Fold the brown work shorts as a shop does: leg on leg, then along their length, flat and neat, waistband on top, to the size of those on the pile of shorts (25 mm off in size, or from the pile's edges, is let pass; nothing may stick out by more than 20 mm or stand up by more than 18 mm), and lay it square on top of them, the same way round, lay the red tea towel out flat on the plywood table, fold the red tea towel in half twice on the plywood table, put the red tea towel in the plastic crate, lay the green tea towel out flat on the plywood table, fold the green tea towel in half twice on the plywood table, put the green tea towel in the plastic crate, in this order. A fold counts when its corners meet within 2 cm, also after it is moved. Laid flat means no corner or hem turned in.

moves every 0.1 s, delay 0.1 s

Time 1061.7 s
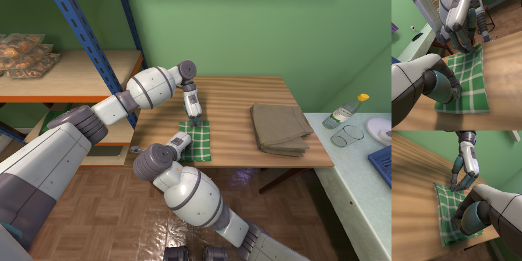C554 R486641322509598515550482585000t519555651i530561654m507562654e550652239 L497641361501600497457503590000t521445652i529435654m507441653e410588314 E500554

R510484506502489499500i498480489m500491495 L489484502500485500500
R514488509503488499500 L484487504499483500500
R517490511503488499500i498480489 L481489504499483500500
R519492512503488499500t506524488i498482491m500492495 L480490504500483499500t504473487i500520491m499505496
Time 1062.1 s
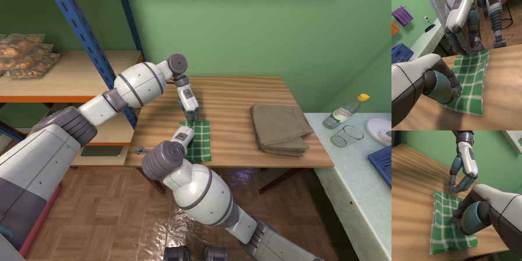C554 R490634325508598520537479590000t519556650i531561654m506562654e556651242 L492634363501600497439503579000t521445652i529435654m507441653e402587311 E500554

R519492512503487499500t504517492i498487494m499494497 L480492503500483499500t503480490i500515493m499502497
R518494511503487499500t504510495i501491496m499497498e537494505 L481493503500483499500t502487494i502510496m499499499
R517494510503488500500t504503498i503495498m500499500e537494504 L484493503500483500500t502495497i504506498m500497501e475497487
R516496508503489500500t502495500i501501500m500502501e535493502 L487493502500483499500t501503500i501501500m499496502e476497486
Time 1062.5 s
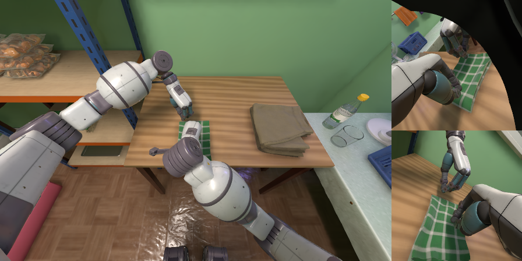C554 R498631331506597525520475595000t518556650i531562654m504563654e570650244 L484630364503600498422503562000t520445651i530434654m505440652e391587305 E500554

R514496507503490500500t501493501i500503501m500503501 L489494501500484497500t500505500i500499500m499496502
R513496506503491500500 L489494500500484496500
R512496506503491501500m500501501 L488495500500483497500t500502500
R513496506503491501500t502511497i499492497m500496499 L489494499500483497500t502488496i500508497m501504498
